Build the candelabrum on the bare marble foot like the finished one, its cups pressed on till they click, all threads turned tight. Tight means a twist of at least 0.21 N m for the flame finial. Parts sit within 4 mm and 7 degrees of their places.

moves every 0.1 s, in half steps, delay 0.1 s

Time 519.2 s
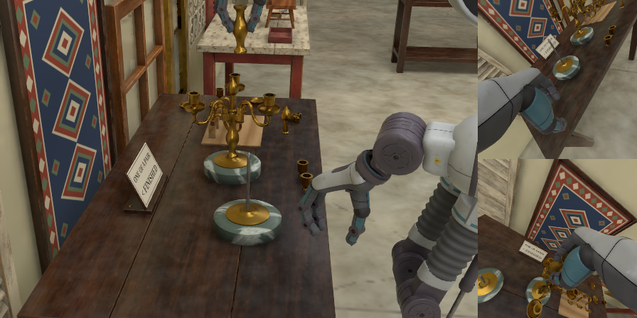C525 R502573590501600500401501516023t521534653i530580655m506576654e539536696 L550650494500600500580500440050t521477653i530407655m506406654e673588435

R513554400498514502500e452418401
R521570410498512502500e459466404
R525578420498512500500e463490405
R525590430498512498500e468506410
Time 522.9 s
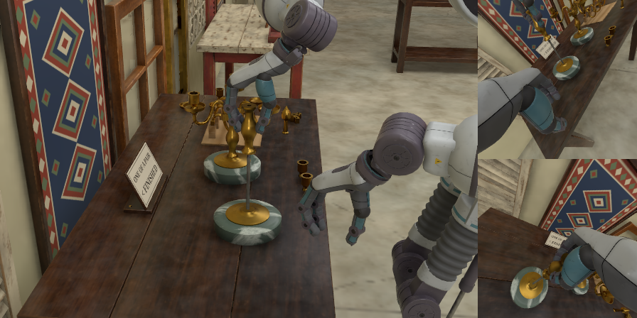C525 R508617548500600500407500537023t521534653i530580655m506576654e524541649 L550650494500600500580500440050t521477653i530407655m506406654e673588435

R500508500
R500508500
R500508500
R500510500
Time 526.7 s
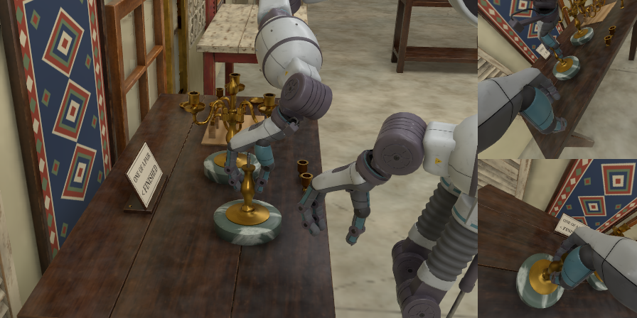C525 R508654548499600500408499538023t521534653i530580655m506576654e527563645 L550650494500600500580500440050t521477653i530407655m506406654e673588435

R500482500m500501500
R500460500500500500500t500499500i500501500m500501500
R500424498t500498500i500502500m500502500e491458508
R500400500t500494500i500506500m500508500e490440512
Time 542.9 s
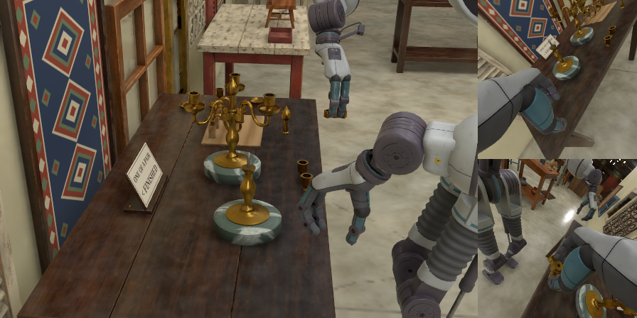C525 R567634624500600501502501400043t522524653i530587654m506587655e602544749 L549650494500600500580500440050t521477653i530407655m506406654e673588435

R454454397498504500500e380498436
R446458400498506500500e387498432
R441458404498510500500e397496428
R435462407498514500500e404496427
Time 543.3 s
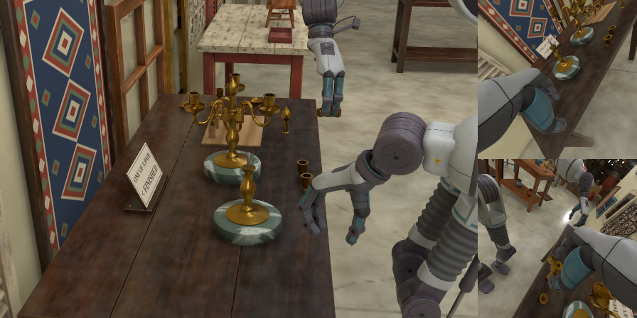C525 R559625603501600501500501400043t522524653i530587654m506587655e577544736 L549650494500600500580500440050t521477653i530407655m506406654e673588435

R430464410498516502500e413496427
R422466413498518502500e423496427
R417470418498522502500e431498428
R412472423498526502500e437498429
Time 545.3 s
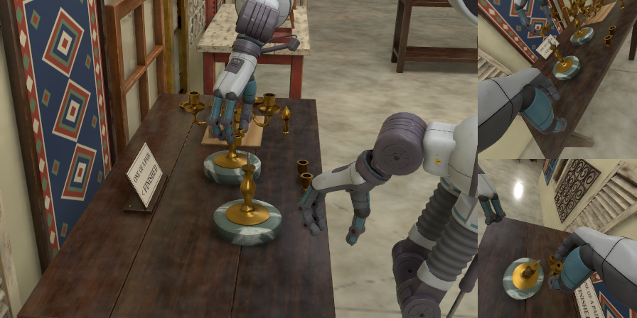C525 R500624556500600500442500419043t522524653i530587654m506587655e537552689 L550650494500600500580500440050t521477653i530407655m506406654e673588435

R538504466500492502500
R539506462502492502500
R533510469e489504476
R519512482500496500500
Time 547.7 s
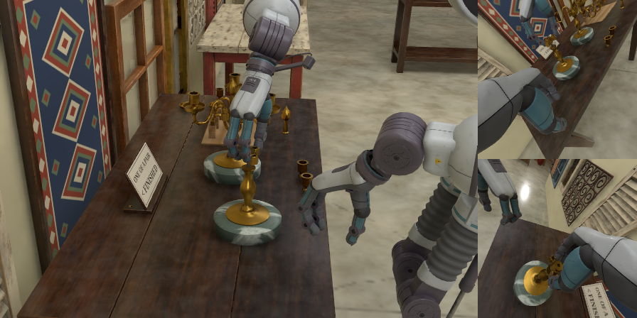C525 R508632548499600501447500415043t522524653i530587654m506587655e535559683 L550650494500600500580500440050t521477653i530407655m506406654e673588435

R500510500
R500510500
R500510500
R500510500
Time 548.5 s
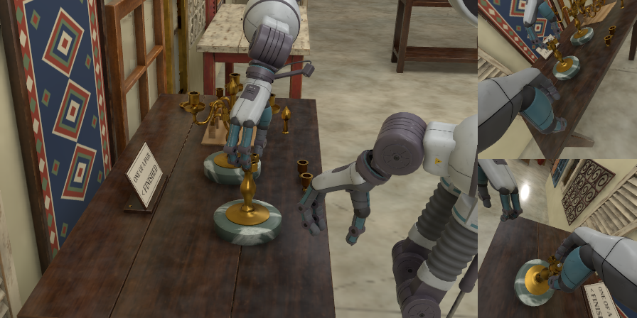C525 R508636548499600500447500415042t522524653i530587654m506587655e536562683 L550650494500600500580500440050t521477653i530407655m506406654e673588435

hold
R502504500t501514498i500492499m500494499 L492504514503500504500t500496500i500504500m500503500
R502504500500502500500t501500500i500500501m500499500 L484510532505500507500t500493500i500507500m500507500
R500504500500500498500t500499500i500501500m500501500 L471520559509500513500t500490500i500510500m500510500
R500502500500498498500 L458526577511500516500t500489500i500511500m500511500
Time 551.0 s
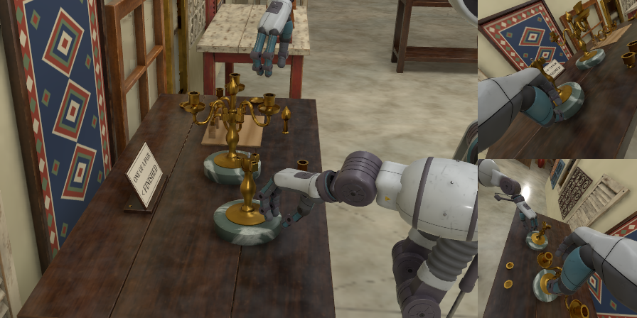C525 R526605625499600500448499415066t521515653i530601654m506601654e597536747 L526666534470593522574537444013t521459653i530425654m506425655e662621458

R523536608
R525542607502500498500
R524548603
R524552601
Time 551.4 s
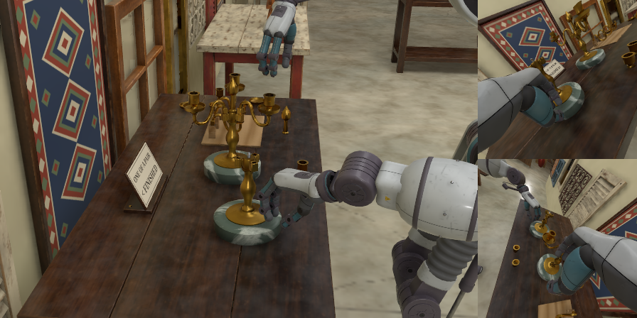C525 R531613647500600500448500415066t521515653i530601654m506601654e618538754 L526666534470593522574537444013t521459653i530425654m506425655e662621458

R521556598
R521560598
R520564594
R522566592
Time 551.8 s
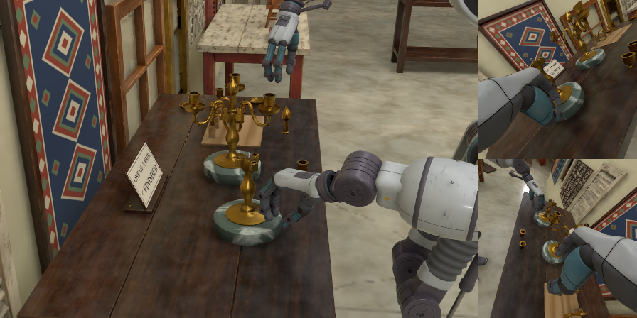C525 R534623664500600500448500415066t521515653i530601654m506601654e630539756 L526666534470593522574537444013t521459653i530425654m506425655e662621458

R521570590
R519572588
R518574580
R516568570
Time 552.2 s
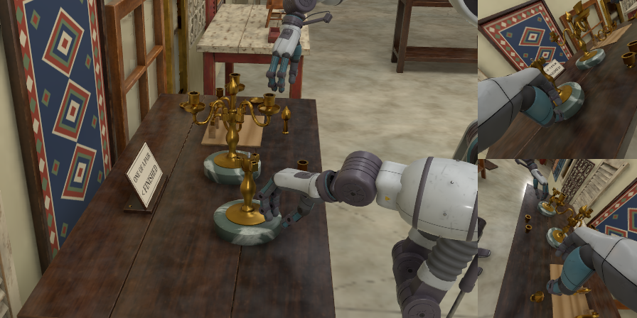C525 R539639685500600500447500415066t521515653i530601654m506601654e642540756 L526666534470593522574537444013t521459653i530425654m506425655e662621458

R512554551
R508534531
R505516513 L500500500
hold
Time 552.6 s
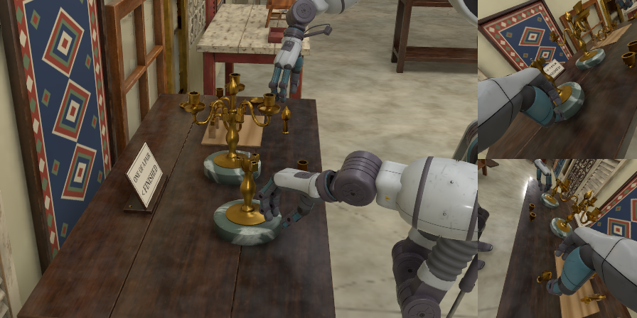C525 R541648694500600500447500415066t521515653i530601654m506601654e643541756 L526666534470593522574537444013t521459653i530425654m506425655e662621458

hold
hold
R498518500t500504500i500496500m500497500
R496538501t500505500i500495500m500495500e473504499
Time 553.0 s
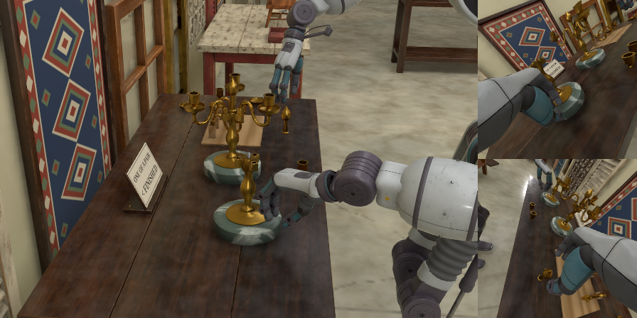C525 R541648694500600501447500415066t521515653i530601654m506601654e642541756 L526666534470593522574537444013t521459653i530425654m506425655e662621458

R498562500t500505500i500495500
R496570501500500500500t500504500i500495500m500495500
R502564500t500504500i500495500m500495500
R500542500t500504500i500495500m500495500
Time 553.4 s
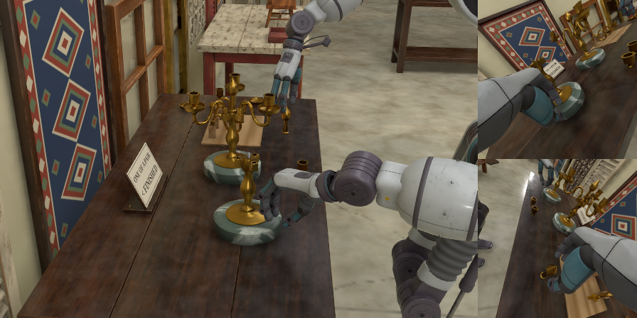C525 R541661694501600500447501415054t522520653i530595654m506595654e635544756 L526666534470593522574537444013t521459653i530425654m506425655e663622458

R500518500t500504500i500495500m500495500
Rt500504500i500495500m500495500
Rt500504500i500496500m500495500
Rt500504500i500496500m500495500
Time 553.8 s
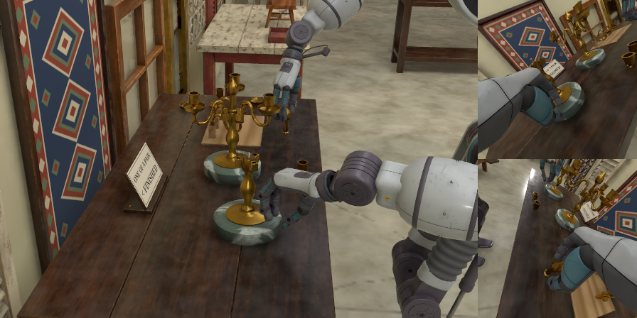C525 R541665694500600500447501415045t522524653i530589654m506590654e634545756 L526666534470593522574537444013t521459653i530425654m506425655e662622458

Rt500504500i500496500m500495500
Rt500504500i500496500m500495500
Rt500504500i500496500m500495500
Rt500505500i500496500m500495500
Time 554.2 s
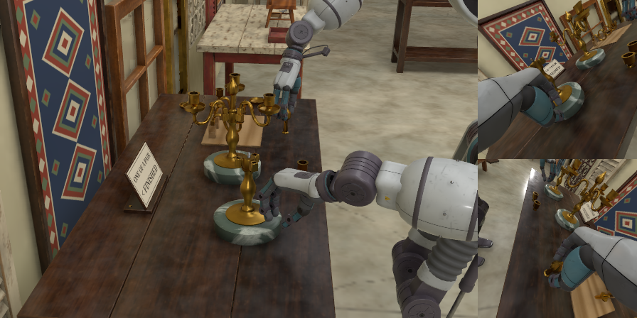C525 R541665694500600501447501415034t522529653i530584654m506583654e634545756 L526666534470593522574537444013t521459653i530425654m506425655e663622458

Rt500505500i500495500m500495500
Rt499505500i500495500m500495500
Rt499505500i500495500m500495500
Rt499500500i501500500m500495500
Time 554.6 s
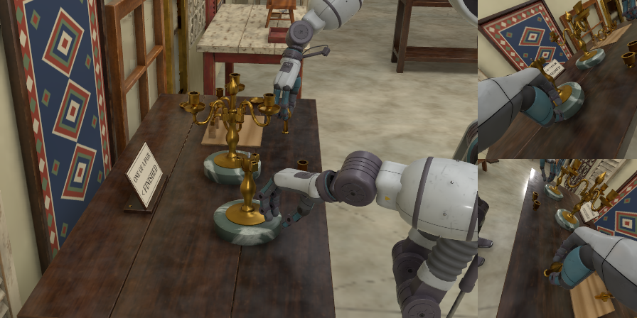C525 R541664694500600501447501415025t522534653i530580655m506578654e634545756 L526666534470593522574537444013t521459653i530425654m506425655e663622458

Rt500499500i500501500m500495500
Rt501506499i500496499m500500499
Rt501513497i500492498m500499499
Ri500492498
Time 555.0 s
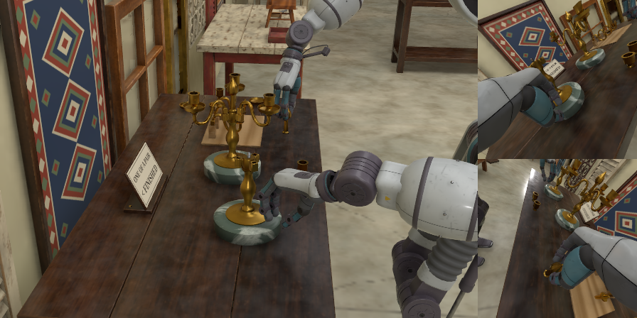C525 R541664694500600501447501415022t521534654i530579655m506575654e634545756 L526666534470593522574537444013t521459653i530425654m506425655e663622458

Rt501512497i500492498m500497499
Rt501512497i499491497
Rm500496498
Ri499490497
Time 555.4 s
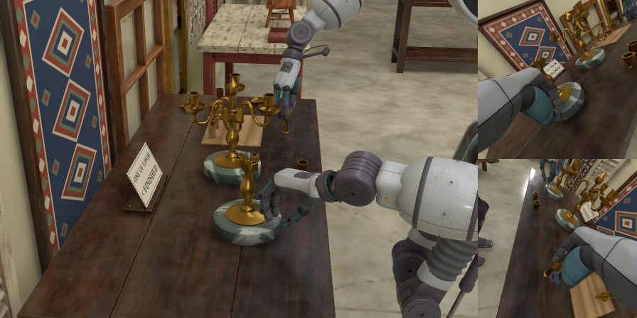C525 R541665694500600501447501415020t521536653i530579655m506575654e634545756 L526666534470593522574537444013t521459653i530425654m506425655e663622458

Rt501513497
R502490498
R503472493500498500500
R509452474500494500500t501514496i500490497
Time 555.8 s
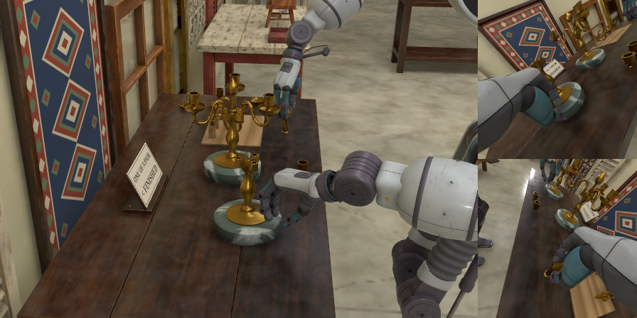C525 R541664694500600501448501415020t521536653i530579655m505575654e635544756 L526666534470593522574537444013t521459653i530425654m506425655e663622458

R517436442500488500500i500489497
R524432416500484500500t502516496i500488497m501496499
R522432402500484500500m501495498
R517438397498484498500
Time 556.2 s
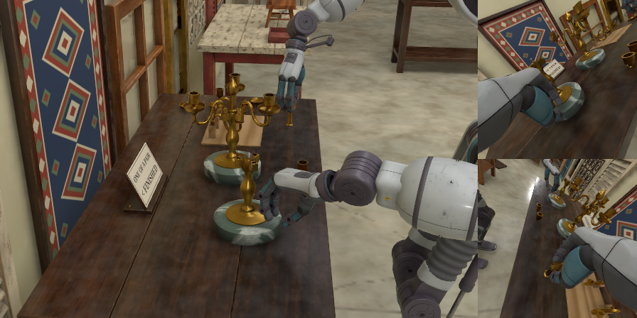C525 R544653684500600501453501411020t521536653i530578655m506575654e638543756 L526666534470593522574537444013t521459653i530425654m506425655e662621458

R514442393498484498500i499488496
R510444394498484498500e450498495
R506444393500484500500e438496494
R501446392500484500500e425498490
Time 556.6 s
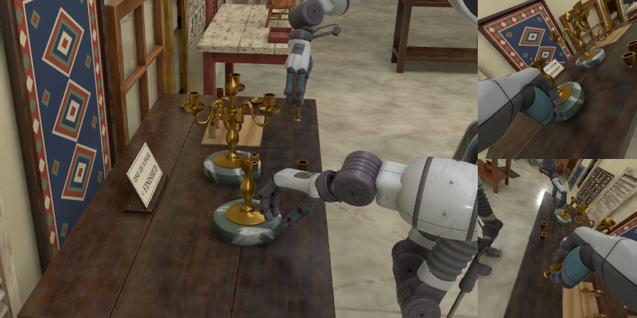C525 R547641664500600500463500407019t521536653i531578655m506574654e632543756 L526666534470593522574537444013t521459653i530425654m506425655e662622458

R499448390500482500500e416502486
R495450391498482500500e406502479
R491448392498484500500e397500471
R485450393498484498500e390498466
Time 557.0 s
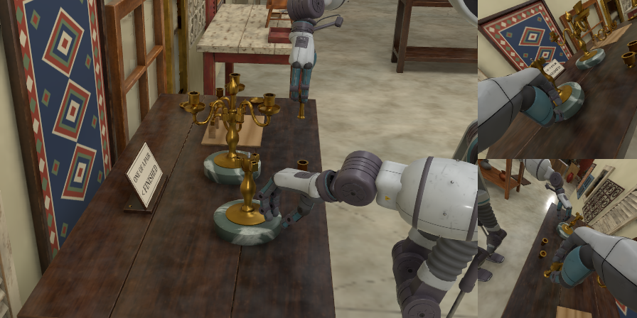C525 R547631642500600501475501403019t521536653i530578655m506574654e615542753 L526666534470593522574537444013t521459653i530425654m506425655e663622458

R481450392498484498500e382496458
R475452391498484500500e380494450
R473454391500484500500e379492442
R469454392500484500500e381488433
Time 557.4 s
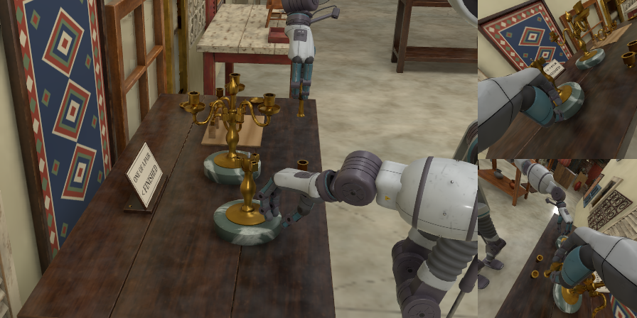C525 R544621620500600500486500401019t521536653i530578655m506574654e592542745 L526666534470593522574537444013t521459653i530425654m506425655e663622458

R467456392500484500500e384488427
R461458393498484500500e391488421
R458458396498484500500e396486416
R452462397498484500500e403486411
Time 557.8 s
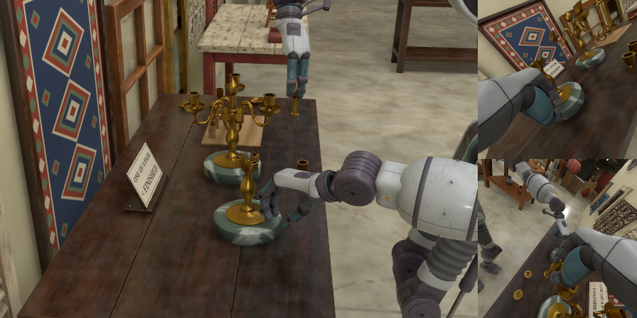C525 R536612596501600501498501400019t521536653i530578655m506574654e563538726 L526666534470593522574537444013t521459653i530425654m506425655e663622458

R448464398498484500500e409490408
R442466399498484502500e416492404
R438470402500484502500e424496403
R434474403500484502500e430500400
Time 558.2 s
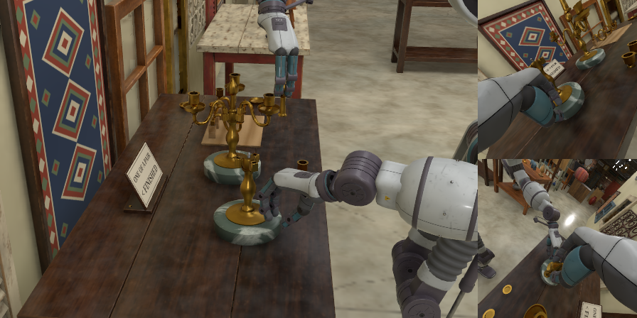C525 R527605578501600500508500400019t521536653i530578655m506574654e549537711 L526666534470593522574537444013t521459653i530425654m506425655e663622458

R431478405498484500500e437504398
R425490409498484500500e443514397
R420498412498484502500e449518394
R423518419500484502500e458528398
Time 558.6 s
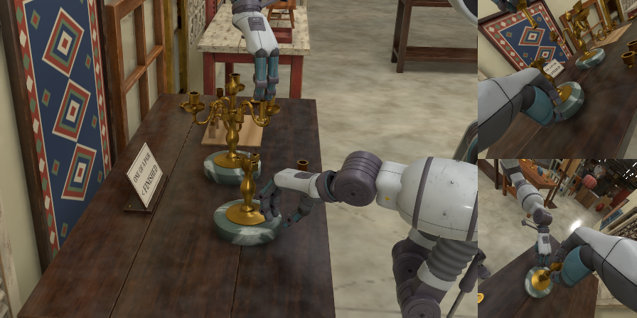C525 R511601557501600500521500402019t521536653i530578655m506574654e534539685 L526666534470593522574537444013t521459653i530425654m506425655e663622458

R432542434500486500500e468538410
R451550457500488502500e479538435
R473546479498492502500e491532465
R491530496498496502500
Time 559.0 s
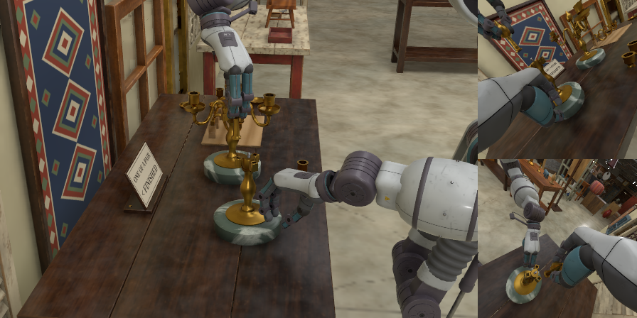C525 R498609545501600501531500405019t521536653i530578655m506574654e529546671 L526667534470593522574537444013t521459653i530425654m506425655e663622458

Rt503517495i499488496m500496498
hold
hold
hold
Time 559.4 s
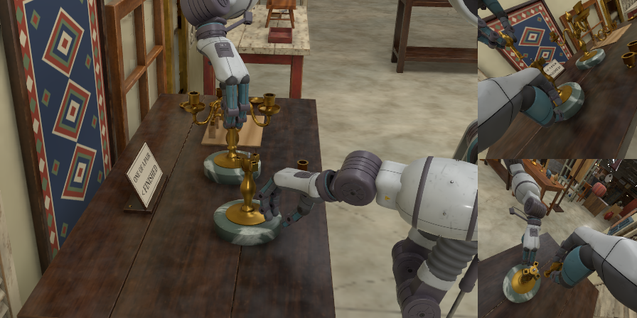C525 R498611545500600500532500405019t521536653i530578655m506574654e529547671 L526666534470593522574537444013t521459653i530425654m506425655e662622458

hold
R500500500
R502500502
R515500503
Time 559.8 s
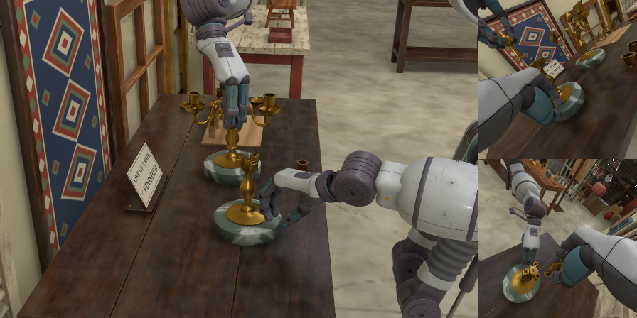C525 R498611545500600500531500405019t521537653i530578655m506574654e529547671 L526666534470593522574537444013t521459653i530425654m506425655e663621458

R528502507
R541506510
R545510514
R537512511e506498519
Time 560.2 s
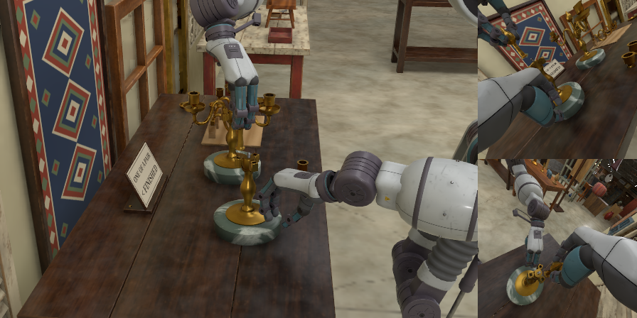C525 R504613546500600500531500405019t522537653i530578655m506574654e530547673 L526666534470593522574537444013t521459653i530425654m506425655e662621458

R519512504
R504508501
hold
hold
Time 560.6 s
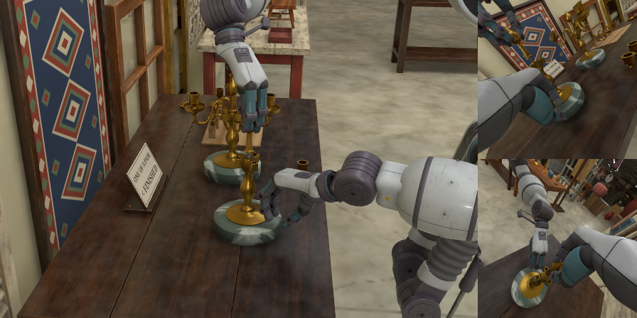C525 R507615547500600500531500405019t522537653i530578655m506574654e531548676 L526666534470593522574537444013t521459653i530425654m506425655e663622458

hold
hold
R500500502t502516496i499487496m500496499
R500500502
R501502504
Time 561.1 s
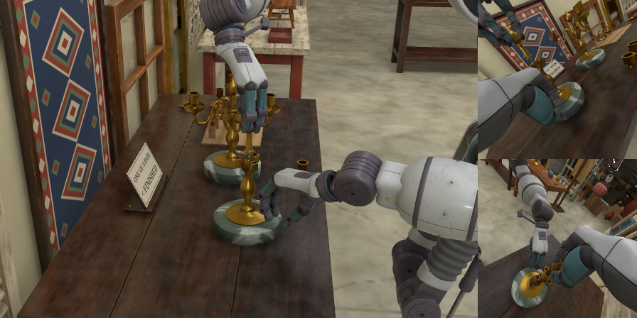C525 R507615548500600500531500405019t521536653i530578655m506574654e531548676 L526666534470593522574537444013t521459653i530425654m506425655e663622458

hold
hold
R500502498
R500506498
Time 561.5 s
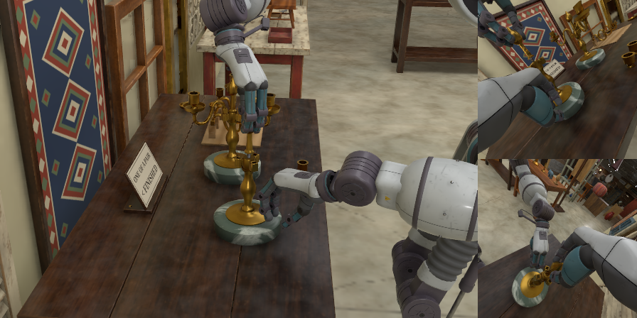C525 R507615548500600500531500405019t521536653i530578655m505574654e531548676 L526666534470593522574537444013t521459653i530425654m506425655e663622458

R500510498
R500508500
R500508500
R500506500
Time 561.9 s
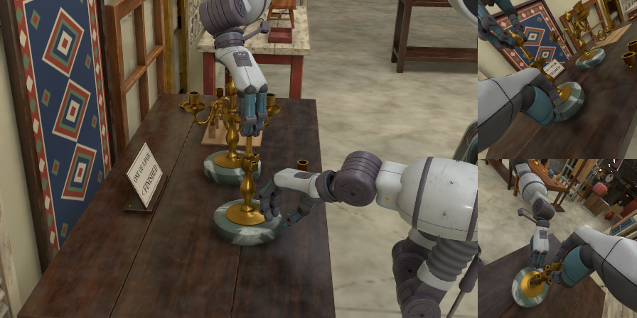C525 R507617548500600500531500405019t521536653i530579655m505574654e531549676 L526666534470593522574537444013t521459653i530425654m506425655e663622458

R500498500
hold
hold
hold
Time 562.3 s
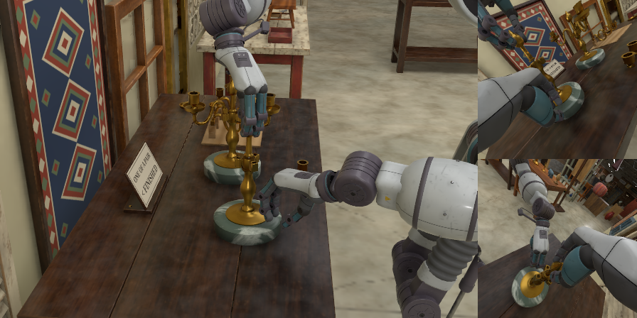C525 R507617548500600500531500405019t521537653i530579655m505574654e531549676 L526666534470593522574537444013t521459653i530425654m506425655e663622458

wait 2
R500498500500526500500t501515496m501496498 L500502500
R500498500500550500500e505452527 L500506502
R500498500500566502500e503426528 L500506502
R500498500498566502500 L500508502
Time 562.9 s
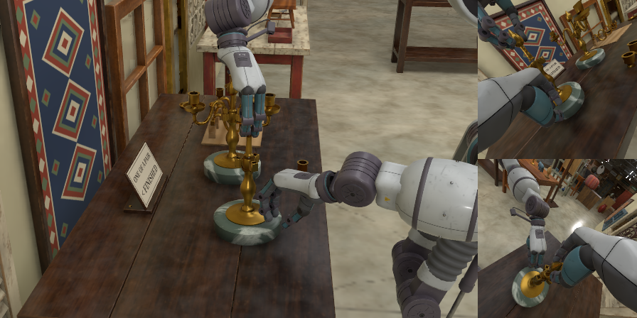C525 R507617547501600500516500401019t521536653i530578655m506574654e531546678 L526667534470593522574537444013t521459653i530425654m506425655e662622458

R502498500498564500500e506474519 L500510500
R500498500500562500500e507510515 L500512502
R500498500500564500500 L500512502
R500498498500568502500 L500514502
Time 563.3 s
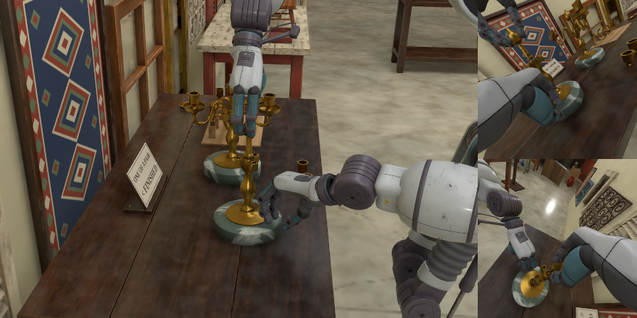C525 R507617547501600501467501406020t520536653i530578655m506575654e532540682 L526669535470593522574537444013t521459653i530425654m506425655e662622459

R502498498500574502500 L500514500
R499496496500580502500 L500514500
R499498496500592502500e487542452 L502516500
R499496496500602502500 L502518500
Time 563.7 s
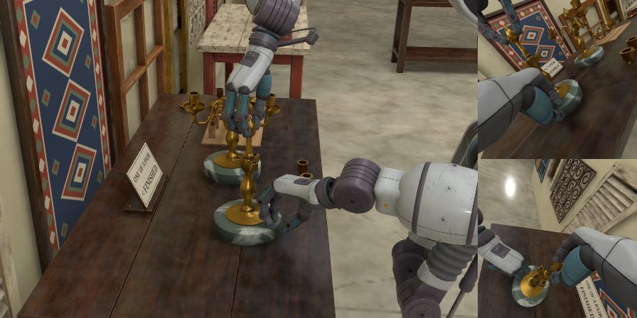C525 R507617548501600500425501434020t520536653i530578655m506575654e532548678 L526670535469592522574538444013t521459653i530425654m506425654e662622459

R499496494503612504500e475538403 L502520498
R499496494503612504500e474540387 L502522498
R501494494503580504500
R501496494502538502500 Li500500501
